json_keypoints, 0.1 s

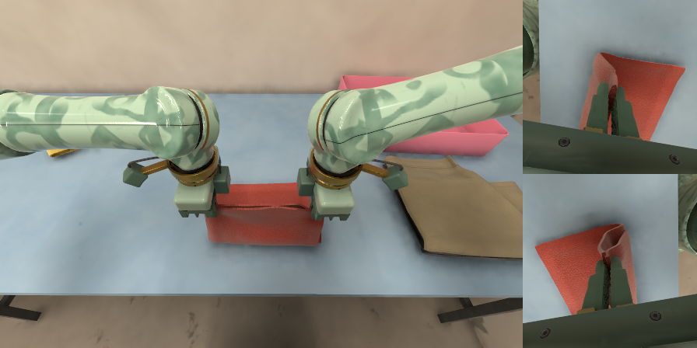R 391 -105 124, 6 -2 -100, -100 1 -6, 5. L 397 96 121, 4 0 -100, 100 -1 4, 6. Base. Head 0 50. Camera 178 0 487, 64 0 -77, 0 -100 0
{"right": {"points": [384.5, -102.7, 244.2, 403.5, -105.5, 125.1, 378.9, -105.4, 123.7]}, "left": {"points": [392.3, 95.9, 240.9, 410.3, 96.0, 121.5, 384.2, 96.3, 120.5]}, "base": [0.0, 0.0, 0.000], "head": [-0.002, 0.872]}

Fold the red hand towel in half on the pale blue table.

{"right": {"points": [376.5, -101.7, 244.8, 392.8, -104.5, 125.5, 372.8, -104.4, 124.4]}, "left": {"points": [384.3, 95.9, 240.4, 401.6, 96.0, 121.0, 376.0, 96.3, 120.0]}, "base": [6.9, 0.0, 0.000]}
